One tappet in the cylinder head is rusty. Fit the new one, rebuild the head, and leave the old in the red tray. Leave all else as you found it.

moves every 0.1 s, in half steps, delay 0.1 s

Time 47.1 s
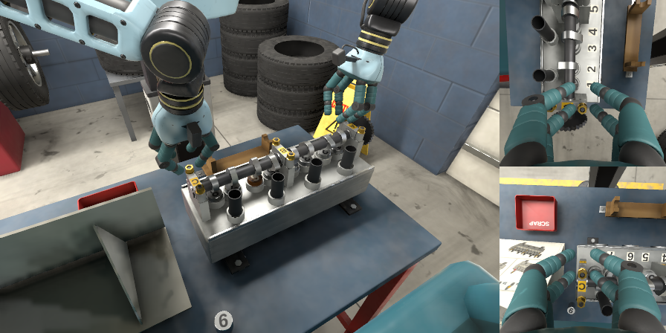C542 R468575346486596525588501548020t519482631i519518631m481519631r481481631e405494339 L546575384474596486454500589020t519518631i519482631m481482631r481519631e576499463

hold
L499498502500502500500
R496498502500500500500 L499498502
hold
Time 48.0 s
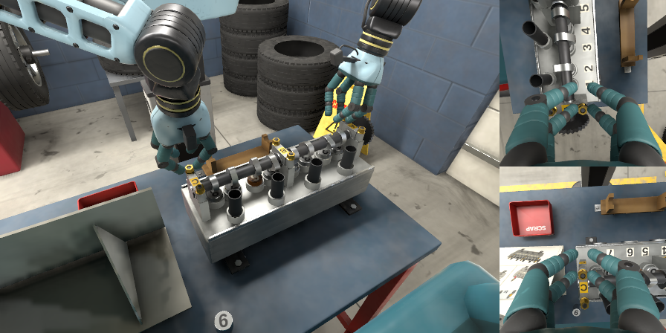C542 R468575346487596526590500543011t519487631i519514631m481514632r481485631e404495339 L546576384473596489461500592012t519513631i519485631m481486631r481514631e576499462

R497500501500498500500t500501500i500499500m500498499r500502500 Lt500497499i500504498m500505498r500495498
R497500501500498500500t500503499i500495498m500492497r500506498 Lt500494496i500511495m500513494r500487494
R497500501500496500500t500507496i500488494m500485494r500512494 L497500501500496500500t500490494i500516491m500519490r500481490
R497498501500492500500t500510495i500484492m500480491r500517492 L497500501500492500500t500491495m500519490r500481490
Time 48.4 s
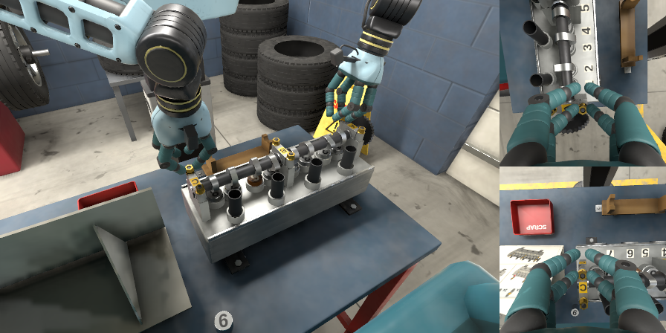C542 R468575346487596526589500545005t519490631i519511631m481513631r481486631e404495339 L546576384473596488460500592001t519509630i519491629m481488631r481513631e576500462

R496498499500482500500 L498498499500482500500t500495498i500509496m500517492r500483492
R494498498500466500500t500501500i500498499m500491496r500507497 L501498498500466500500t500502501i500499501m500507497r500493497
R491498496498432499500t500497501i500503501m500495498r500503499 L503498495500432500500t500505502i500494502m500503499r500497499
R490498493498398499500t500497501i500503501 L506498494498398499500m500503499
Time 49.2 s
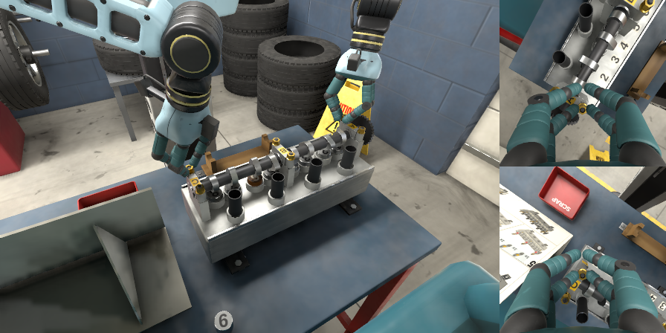C542 R466575344473596511538499593000t519491629i519507629m481512631r481487631e409494340 L548576382487595472410500543000t519508628i519493628m481488631r481512630e575500468

R500498486499358502500t500508497i500489494m500479490r500518492 L510494507472360499500t500498499i500505498m500513494r500486494
R504498486497360501500t500501500i500499499m500489496r500508497 L508494510473360494500t500504502i500495502m500503499r500496499
R506498487498360499500t500496501i500505501m500495498r500502499e487478501 L505494511475360491500t500505502i500494502r500497499
R509498489500360500500e480474501 L502496511480360487500m500503499
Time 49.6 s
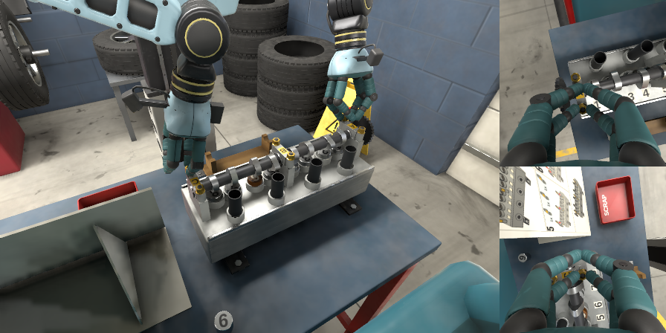C542 R466575341473596488460500592000t519493629i519505628m481512631r481488630e411492340 L551575382515591461406501467000t519507628i519494628m481488630r481513631e575501469

R511498490500358500500i500503501 L501496510486358488500t500497499i500505498m500512495r500488495
R513498494500358500500t500504498i500493497m500486494r500512495 L501496510494358491500t500490495i500515493m500520490r500479490
R514498497500358500500t500511495i500484492m500477489r500520491 L499496509497358493500t500488494i500517491m500523488r500477488
R514498500500360500500t500512495i500482491m500475487r500522489 L496496509499360497500i500513493e472520393
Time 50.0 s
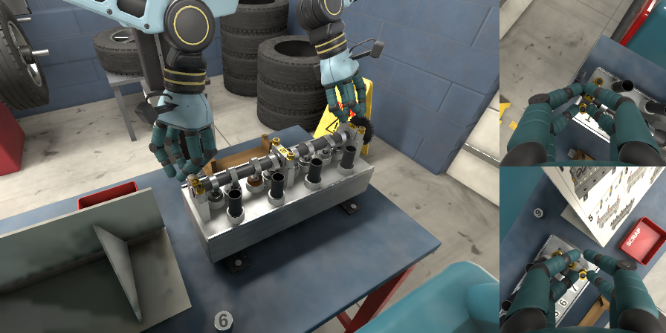C542 R468575339490596473406500535001t519490629i519507629m481513631r481487630e407489340 L553575384545587479458500409000t519507628i519494627m481488630r481512630e575504452

R514498504500360500500t500507497i500489494m500479489r500518491 L495498511501360503500t500498499i500504498m500514494r500487494e472518415
R514498507501360498500t500500501i500499499m500489495r500508496e445488504 L495498511499360509500t500505502i500494502m500504498r500497499
R512498510501358498500t500496502i500505502m500495498r500502499e446494505 L492498512493360514500t500505502i500493503m500503499r500498499
R511498512501358498500i500505502e451492506 L491498513489360517500i500494502
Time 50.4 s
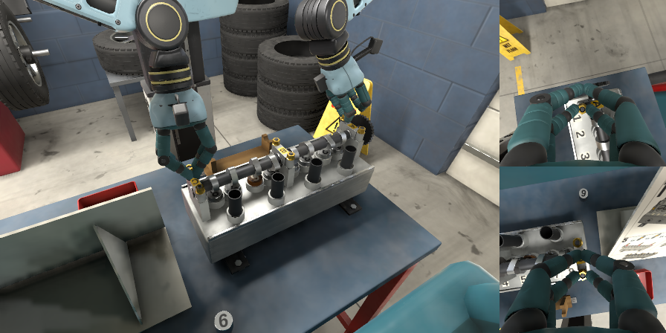C542 R471575339509596473406499467000t519493628i519504627m481512631r481488630e398487341 L554575387548587512525499403000t519507628i519495627m481488631r481512630e571507438

R509498515499358497500m500494498 L490500512482360517500t500496498i500505498m500513495r500489495
R505498518499358497500t500505498i500494497m500486494r500512496 L488500511478358515500t500489495i500515492m500521490r500480490
R502498518499358497500t500511495i500484492m500478489r500520491 L486500510477358509500t500488494i500518490m500523488r500477488
R500498519500358500500t500512494i500482490m500475487r500522489 L484500506481360504500t500492496i500513493
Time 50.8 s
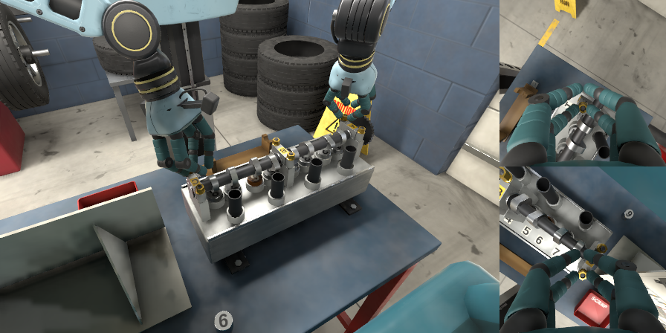C542 R473575341527596491467500405001t519490630i519508629m481512631r481487630e391486341 L551575389516593534591499459000t519507628i519494627m481488630r481513630e571510440

R496498517501358498500t500507497i500489495m500479490r500518492 L483498503487360501500t500498499i500504498m500513494r500486494
R492498516501358498500t500500499i500499500m500489496r500508497 L484498499493360500500t500505503i500494503m500503499r500496499
R490498515501358498500t500496501i500505502m500495498r500502499e524528492 L483498496497360501500t500506503i500493503m500502499r500497499
R488498514501364498500t500496501i500505502e532522492 L486498493499368502500r500496499
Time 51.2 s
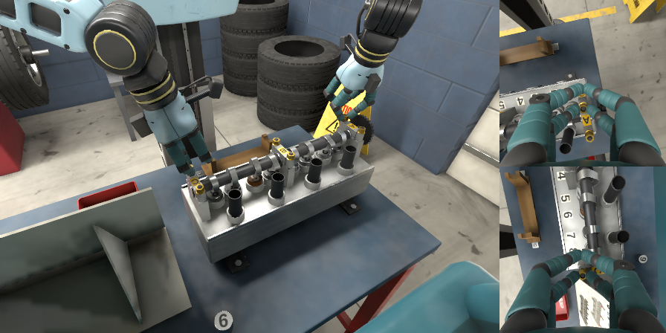C542 R473575344525596513544500410000t519493629i519505628m481512631r481488630e389491341 L549576389490596527593500536000t519508628i519494627m481489630r481513631e573511448

R491498511501402498500 L489498495499404502500t500496498i500505498m500511495r500487495
R493498507501444498500t500504498i500494497m500486494r500512495 Lt500489494i500515492m500519490r500479490
Rt500511495i500484491m500478489r500521490 L494498501500478500500t500487494i500518491m500522489r500476488
Rt500512494i500482490m500476487r500523488 Lt500492496i500513493m500521489
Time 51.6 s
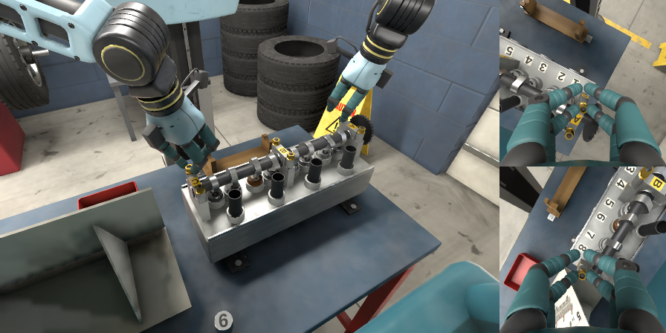C542 R472575346514596525586500450003t519489629i519509629m481512631r481486631e393494340 L547576388476596517559500581001t519509629i519492628m481488630r481513631e574512453

Rt500507497i500490494m500480490r500519491 Lt500498500i500504499m500513495r500486494
Rt500500501i500499500m500490496r500509497 Lt500505502i500494502m500503499r500496498
Rt500496502i500506502m500496498r500503499 L496498502500502500500t500506503i500493503m500502500r500496499
Rt500496502 Lt500504502i500494502r500496499
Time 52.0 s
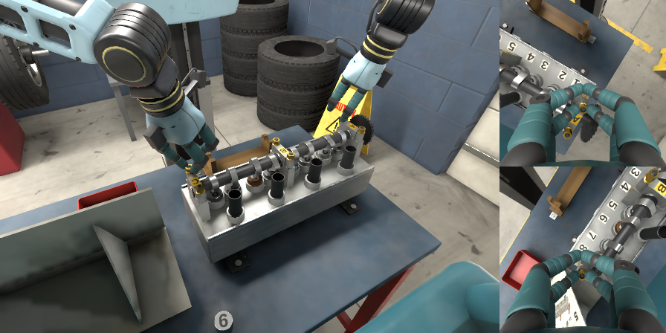C542 R472575346513596526589500455000t519492628i519504627m481511631r481487630e393494340 L547576388475596516554500584000t519508628i519494628m481489630r481513631e574512454

Lt500501500i500498500m500504498r500494498
Rt500496501i500505502m500499499r500501500 Lt500502500i500497501m500501499r500497499
R497500501500502500500t500493501i500508502m500504500r500497500 L498498503500502500500t500506501i500494502m500496500r500502500
Rt500492501i500509502m500506500r500496500 L498498503500504500500t500508501i500492502m500494501r500504500
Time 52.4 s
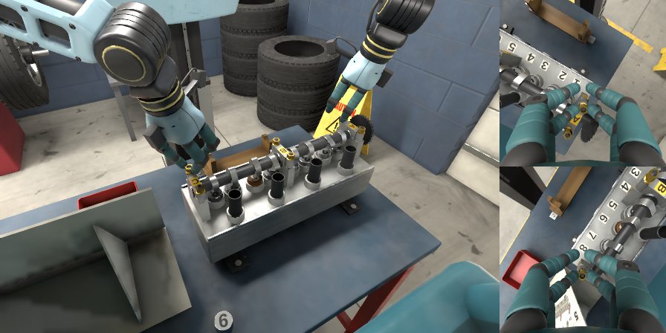C542 R472575346513596526589500454007t519487630i519511629m481513631r481486631e393494340 L547576388475596516554500584008t519512630i519488629m481488630r481514631e574512454

R499498502500504500500t500495501m500506500r500496500 L498496503m500494501r500504500
R499496502500504500500m500504500 L499494502500506500500t500503500
R500492500500512500500m500501500 L499492502500512500500t500500501i500499500m500498500
R500488500500530500500t500501500 L501490503500530500500t500499500
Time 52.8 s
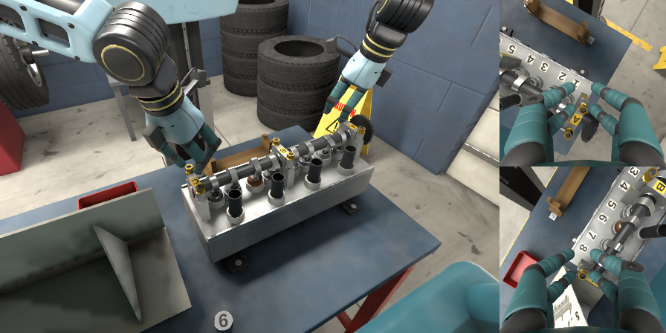C542 R472575346514596526588500453021t519481631i519518631m481518631r481482631e393494340 L547575388476596516556500583021t519519631i519481631m481482631r481518631e574512454

R502488497500556500500 L503488507500556500500
R504488493500588500500 L504488508500588500500
R505492492498614499500e480470508 L509490508500616500500e493492460
R505494489498632499500 L512494508503632499500
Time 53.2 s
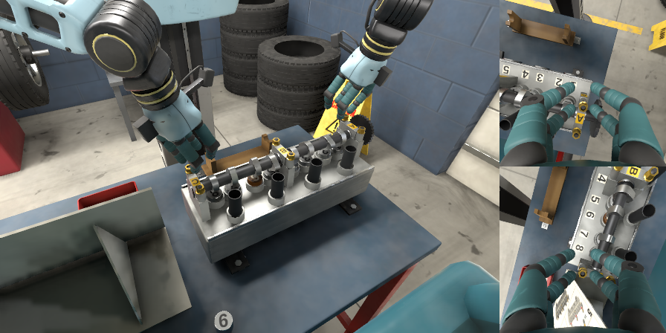C542 R473573345521596520567500426021t519482631i519519631m481518631r481482631e391492341 L548573389482596523581501559020t519518631i519482631m481482631r481518631e574511451

R505496489500638500500 L514496504507638500500
R502496487501642498500e498488503 L512498500516640498500
R499498487501642498500e507496500 L512496496520642494500
R495498485499642497500 L510496492524642489500
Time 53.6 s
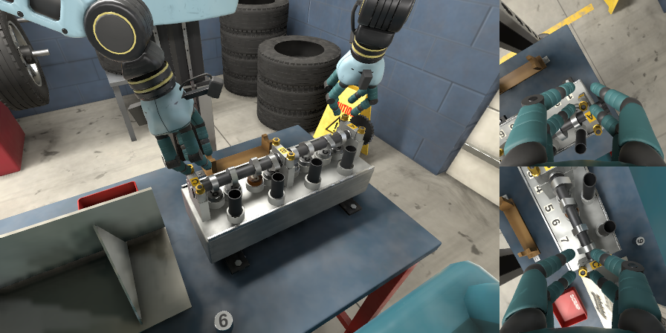C542 R474573342528596499496500400021t519482631i519519631m481518631r481482631e389487342 L551573390505594533599500486020t519518631i519482631m481481631r481518631e572510444

R492498487498642499500 L507494490524642485500e485470450
R490498489498642499500 L505496489520640480500e489460462
R488498492498642499500 L502496489516640479500
R487498494498644499500 L501496491508640484500
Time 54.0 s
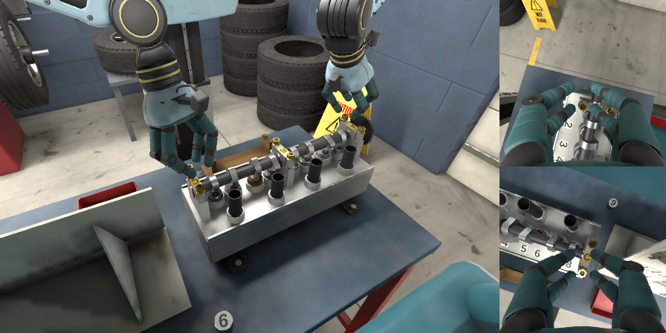C542 R472573339519596479426500433021t519482631i519519631m481518631r481482631e392487341 L553572387538588527559499419020t519518631i519482631m481481631r481518631e570507437

R485498497497644501500 L500498493503642492500
R483498501499642502500e562508497 L498498492502642497500
R482500505499642502500e560508499 L497498493500642500500
R484500506499642502500e555510500 L494498494502640504500
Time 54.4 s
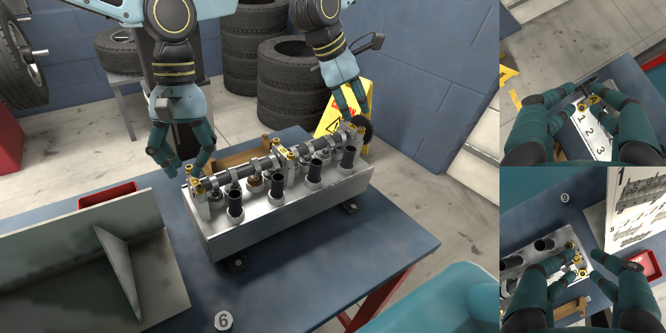C542 R470573338501596471400500497021t519482631i519519631m481518631r481482631e401488340 L553572385551586496493500400020t519518631i519482631m481481631r481518631e573502443

R485500509499642502500 L493498493504640508500
R487500513500642500500 L491500492511642509500
R488498514500642500500 L491500492516642513500
R490500515499642502500 L488500492521642511500
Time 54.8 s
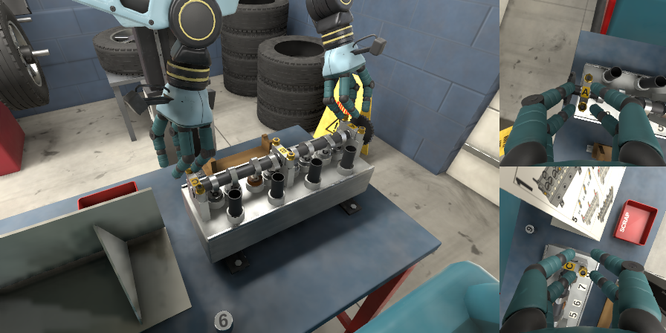C542 R467573340478596482436500577021t519482631i519519631m481518631r481482631e408490340 L552573383527589463417502444020t519518631i519482631m481481631r481518631e576501463

R492498516499640502500 L488498492523640508500
R496500517499640502500e501514498 L486498493522640503500
R499500516500640500500e489510498 L483498496519640500500
R502504516500642500500 L483500501513640499500
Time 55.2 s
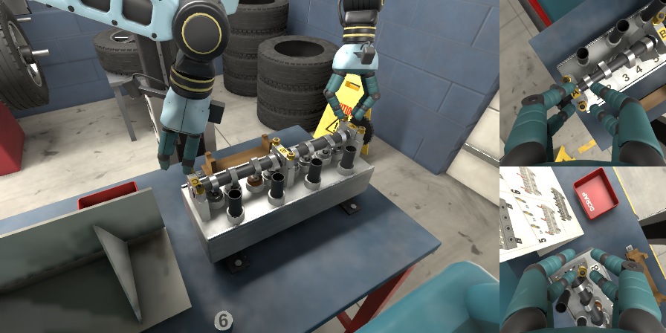C542 R466573343471596503510500600021t519482631i519519631m481518631r481482631e410493340 L549573382495595468402502520020t519518631i519482631m481481631r481518631e575500470

R503508514500636500500 L484504506507636500500
R504510512500622500500 L486510510502622501500
R504512508500598500500 L489512510499600502500
R503510507500568500500 L493510507499568502500e499496473
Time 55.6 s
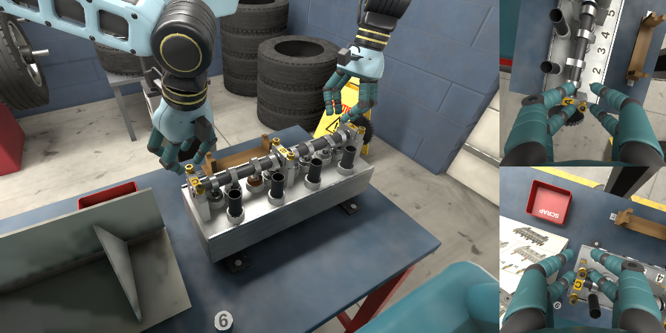C542 R467574346480596521575500567021t519482631i519519631m481518631r481482631e406495339 L547575383477596483441500581020t519518631i519482631m481481631r481518631e575499465

R501506506501540498500 L495506504500540500500
L498500503500520500500
R499500502
R497500501500502500500
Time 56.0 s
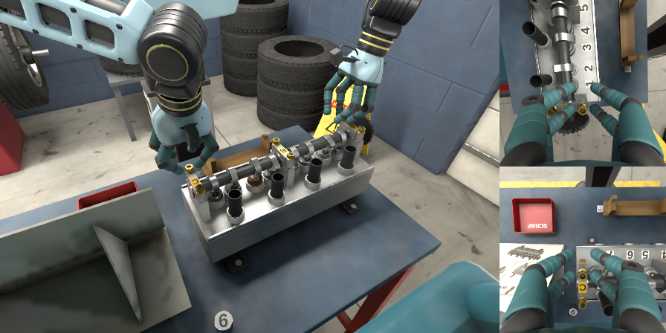C542 R468575346486596526588500547021t519482631i519519631m481518631r481482631e404496339 L546576384473596489462500593020t519518631i519482631m481481631r481518631e576499462

hold
L497500501
Rt500504500i500497500m500497500r500503500 Lt500497500i500503500m500503500r500497500
R499498502500498500500t500505500i500495500m500495500r500504500 Lt500496500i500504500m500505500r500495500
R497498501500494500500t500505500r500504500 L499498502500498500500t500496500i500504500
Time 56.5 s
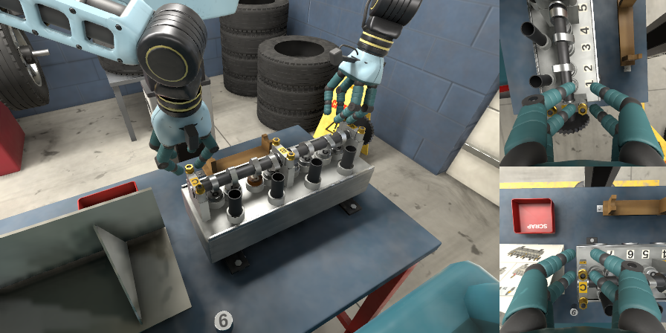C542 R468575346486596526588500547018t519484631i519518631m481517631r481483631e404496339 L546576384473596489463500593018t519517631i519483631m481483631r481517631e576499462

Rt500505500i500495500m500495500r500504500 L499498502t500496500i500504500m500505500r500495500
R497500501500494500500i500495500m500496500r500504500 Lt500496500i500504500m500505500r500495500
Rt500501500i500499500m500499500r500501500 L497498501500498500500t500498500i500502500m500502500r500498500
Rt500503498i500495498m500494497r500506498 Lt500498499i500504498m500505498r500495498
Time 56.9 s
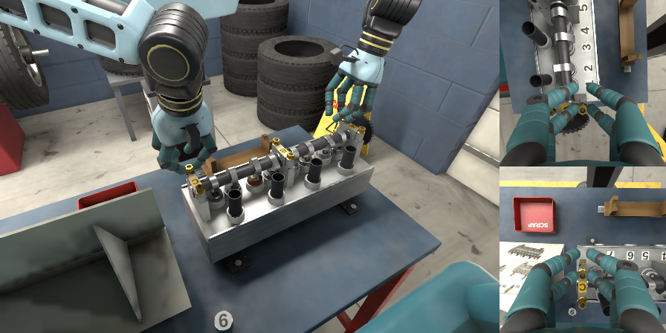C542 R468575346485596526587500549006t519489631i519512631m481513631r481486631e404496339 L546576384473596489462500592008t519512631i519487631m481487632r481513632e576499462

R497500501500496500500t500507496i500490495m500488494r500511495 L497500501500496500500t500495497i500509496m500511495r500489495
R497500501500494500500t500510495i500486493m500484492r500516492 L497500501500494500500t500491496i500515493m500517492r500483492
R496498499500484500500i500488494m500484493r500516493 L500498500500486500500m500517492r500483492
R496498499498472499500t500501500i500497499m500491497r500509497 L501498498500472500500t500496498i500507497m500515493r500485493
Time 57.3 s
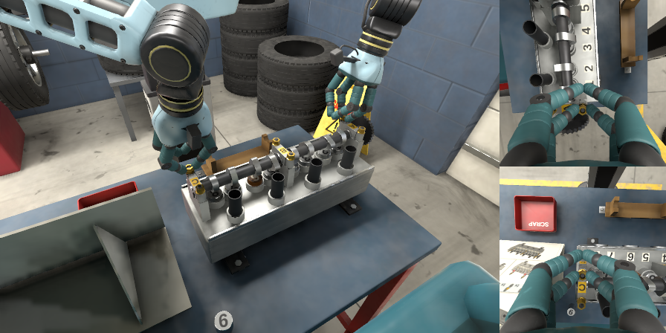C542 R468575346484595525586500552000t519494628i519506628m481512630r481488630e404496339 L546576384473596488460500591000t519507628i519495628m481488631r481512631e576499462

R492498497498436499500t500497501i500503501m500497499r500503499 L502498497500440500500t500503501i500496501m500505498r500495498
R490498493498398499500t500497501i500504501 L504498493500404500500t500504502i500495502m500503499r500497499
R490498489500370500500i500503501 L509498494497378501500
R492498487500356500500t500502500i500496499m500491497r500508497e533484505 L511498495493366503500t500499499i500502499m500509496r500491496
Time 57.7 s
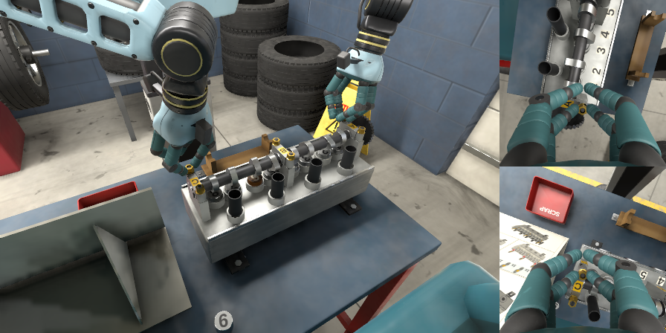C542 R466575345477596517560500580001t519492629i519509629m481513631r481487631e407496339 L547576383479596480430500571002t519510630i519492629m481487631r481513631e575499464

R495498485500352500500t500507497i500489495m500485493r500514493 L513496499485362505500t500493497i500510496m500515493r500485493
R498498484499350502500t500508496i500488494m500483492r500516492 L513496502479360503500t500492496i500512494m500517492r500483492
R501498484499348502500t500505497i500492496m500485493r500514494 L510494507474360500500e500506507
R504498486499348502500t500498501i500503501m500495498r500504499 L509494508472360496500t500499500i500501499m500510496r500490496e504502476
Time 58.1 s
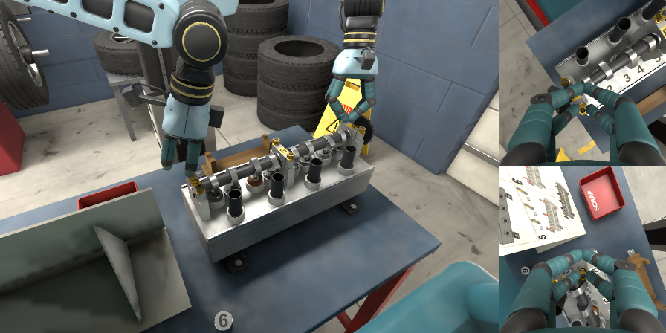C542 R466575342472596495481500598000t519494628i519506628m481512631r481488630e410493340 L550576382500593464400501501000t519507628i519495627m481488630r481512630e575501470

R509498487500348500500t500497502i500504502m500497499r500502500e492488502 L505494511473360490500t500504502i500495502m500503499r500497499e503506440
R511498490500350500500t500497501i500504501r500502499e471482500 L502494511477358487500t500505502i500495502e499510403
R512498493500350500500t500501499i500498499m500491497r500508497e462482499 L501496510484358487500t500502500i500498501m500505498r500495498e497514376
R514498497500350500500t500507496i500490495m500484493r500514493e452484500 L502496508492358490500t500496498i500506498m500512495r500488495e485516366
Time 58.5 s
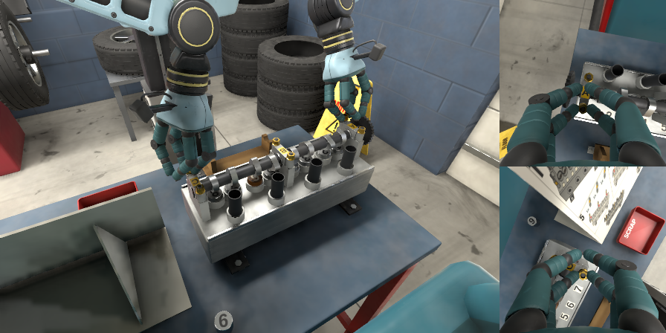C542 R468575339485596475413500550002t519491630i519509629m481513631r481487631e408490340 L553575383534588466429500430003t519511630i519491629m481487631r481513631e576502463

R514498500500350500500t500509496i500488494m500482492r500516493e447486501 L499496509497360493500t500491496i500512494m500517492r500482492
R515498503501348498500t500505498i500492496m500485493r500514494e443490503 L498496511501360496500t500493497i500511495
R514498507501348498500t500498501i500503501m500495498r500504499e442490505 L495498511500360500500t500496499i500506497m500515494r500486494
R512498510499348497500t500496502i500504502m500496499r500502500 L494498513498358506500t500504501i500496501m500505498r500496498
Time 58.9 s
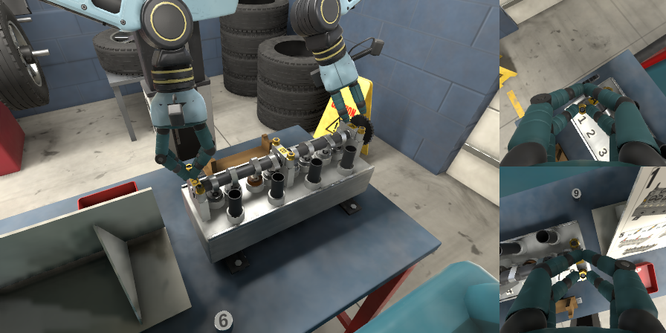C542 R471575339509596473405499467000t519494628i519506628m481512631r481488630e400488340 L554575386551586500500500400000t519507628i519495627m481488631r481512630e573504444

R510498514499350497500r500503499 L492498512494358513500t500505502i500494502m500504499r500497499
R509498515501350498500t500501500i500498499m500491497r500508497 L491498513491358518500t500504501
R505498518501350498500t500507497i500490495m500485493r500515493 L490500512483360518500t500499500i500501500m500509497r500492497
R502496518501348498500t500509496i500487494m500482492r500516492 L488500514480360516500t500492497i500510496m500516493r500485494
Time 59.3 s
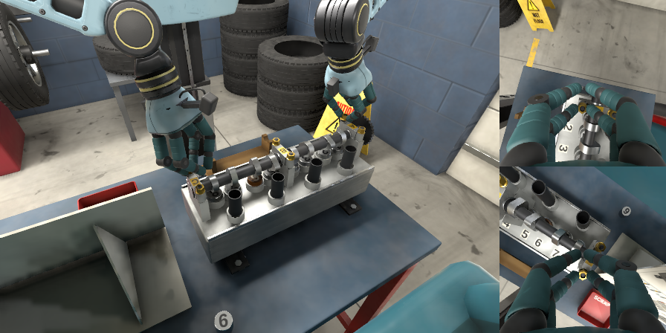C542 R473575341526596489462500407000t519492630i519508629m481513631r481488631e392487341 L553575388531590531572499430005t519511630i519490629m481487631r481513631e570509437

R498496518499348497500i500490496m500483492 L486500510477360509500t500491496i500512494m500517492r500483492e513506542
R495494518499348497500t500501500i500498500m500490496r500509497 L486500507480360506500t500494497i500510495
R491496518501348498500t500497501i500505502m500497499r500502499 L483498503484360502500t500499500i500501500m500509496r500490496
R487496516501350498500t500497501e534526491 L483498501490360501500t500505502i500494502m500503499r500496499
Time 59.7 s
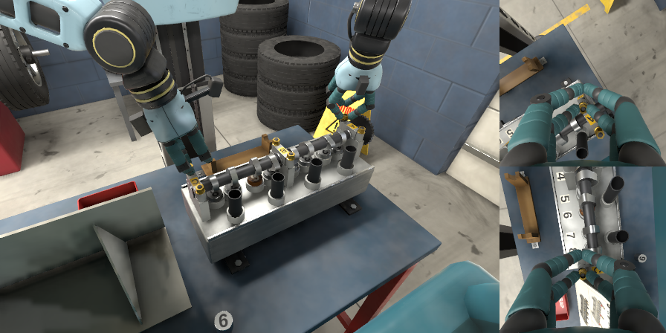C542 R473575344525596512545500410000t519493629i519506628m481512631r481488630e389490341 L550575390500595532600499502000t519507628i519495627m481489630r481513631e572510443

R490494512503386499500 L483498496496360499500
R493490507501432498500t500502499i500497499m500491497r500508497 L486496493499364502500t500502501i500497501m500504498r500494498
R495484504t500507497i500490495m500485493r500515494 L489492495499396502500t500496498i500506498m500511495r500487495
R496478502t500509496i500487494m500483492r500517493 L492486497499438502500t500491496i500513494m500516492r500482491
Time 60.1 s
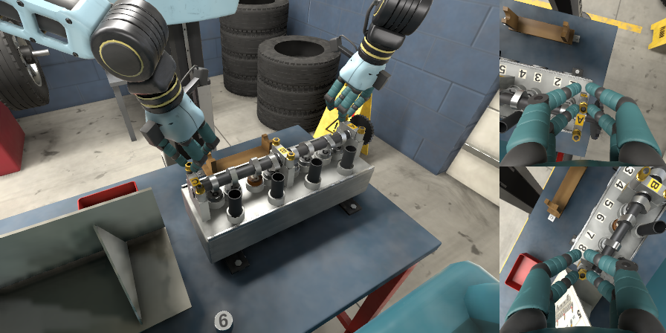C542 R472574346514596525587500451000t519492629i519508629m481512631r481487630e392493340 L547575388479596520570500571004t519511630i519491629m481488631r481514631e574511451

R496472502t500505498i500492496m500486493r500515494 L494482501500474500500i500511495r500482492
R497470501t500498501i500503501m500496498r500504498 L497478501t500496498i500506497m500514494r500485493
R497478501t500496502i500504502m500497499r500503499 L499474502t500504502i500495502m500504499r500495499
Rt500497501 L499470502t500505502i500494502m500503499r500496499
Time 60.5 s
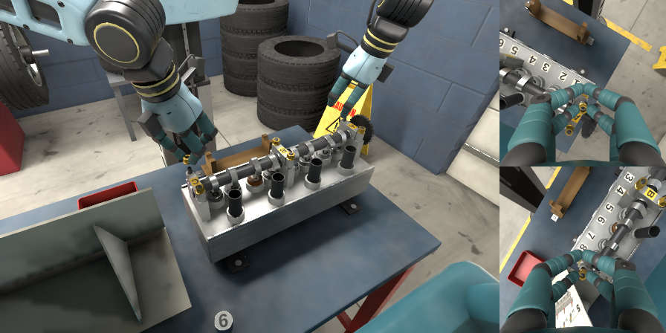C542 R471569346514596526588500453000t519493629i519507628m481512631r481487630e392492340 L546572388476596516556500583000t519507628i519495627m481488630r481512630e574511454

R499494502t500501499i500498499m500492497r500508497 L499476502
Rt500507497i500490495m500485493r500515494 Lt500499499i500502499m500508496r500491496
Rt500509496i500487494m500483492r500517492 Lt500493497i500510496m500515494r500484493
Rt500507497i500490495 Lt500491497i500512495m500517493r500482492
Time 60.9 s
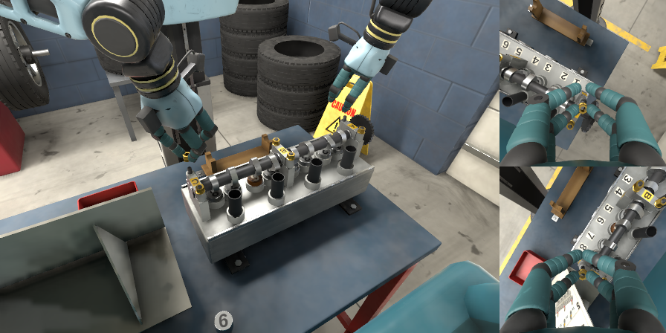C542 R472568346514596526588500453000t519494629i519506628m481512630r481488630e391491341 L547569388476596516556500583002t519510629i519492629m481488630r481513631e574510454

Rt500501499i500498499m500491496r500509496 Lm500516493
Rt500496501i500505501m500497499r500502499 Lt500499500i500501500m500509496r500490496
Lt500505501i500494502m500503499r500497499
R492500512t500498501i500503501r500503499 L494498513500502500500
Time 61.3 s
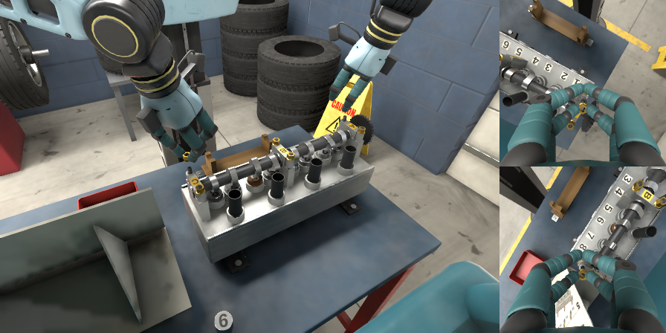C542 R472568346514596526588500453000t519492629i519508628m481512630r481487630e391491341 L547569388476596516556500583000t519508629i519494628m481488631r481512631e574510454

R480502535t500503500i500496499m500491497r500509497 L485498538502508501500t500502501i500498501m500506498r500494498
R467514557500502500500t500508497i500489495m500485493r500516493 L474514565501516503500t500495498i500506497m500512494r500487494
R458536575t500509497i500487495m500483493r500517493e471506505 L465544590502524504500t500491496i500512494m500517492r500483492
R456566581503504499500t500505498i500493497m500487494r500513495e477516502 L461576603504528505500i500511495r500483492
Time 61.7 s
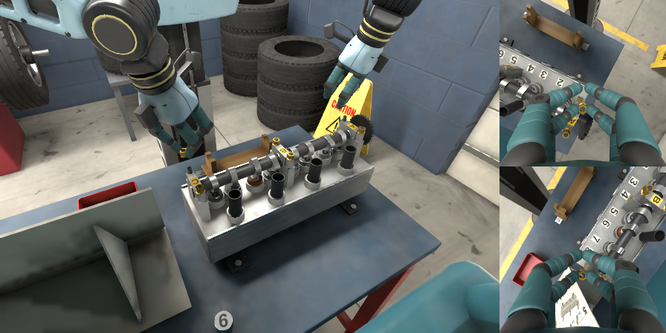C542 R469570351514596525588500452000t519494629i519506628m481512630r481488630e389491341 L544570394476595518560500580000t519508629i519494628m481488630r481512631e575509458

R458596578503504499500t500497501i500504502m500497499r500503499 L458600611505532503500t500497499i500505498m500513494r500486494
R460618572503504499500t500496501 L460612612507532504500t500504502i500495502m500503499r500496499
R461628567501504498500i500504501r500503499e502568497 L459618614507534504500t500505502i500494502e494516527
R462630566501504498500t500502499i500497499m500491497r500509497e503578499 L457618613506534506500r500496499e495518530
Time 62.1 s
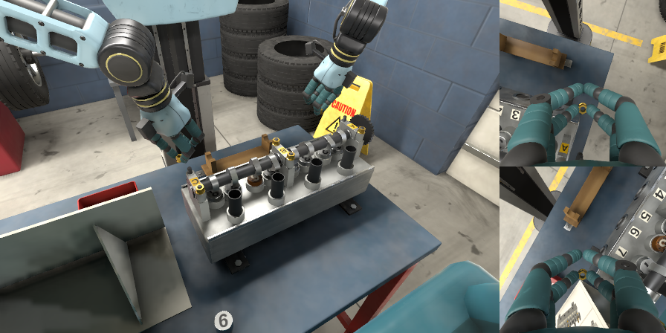C542 R462586364515595526587500450001t519491630i519508629m481513631r481487630e387496341 L538586412478594524573500568000t519509629i519493628m481488630r481513631e574512467

R462628566501504498500t500508497i500489495m500484493r500515494e502588504 L457616613504534505500t500498499i500502499m500509496r500491496e492524523
R466620559501504498500t500508496i500488494m500483492r500517492e501590510 L460612605505532503500t500492497i500511495m500516493r500484493
R473608549t500507497i500490495r500516493e505578511 L467606591503526502500t500491497i500513495m500517493r500483492
R480590535t500501500i500499500m500492497r500508497e512564510 L475592567502520501500i500509496
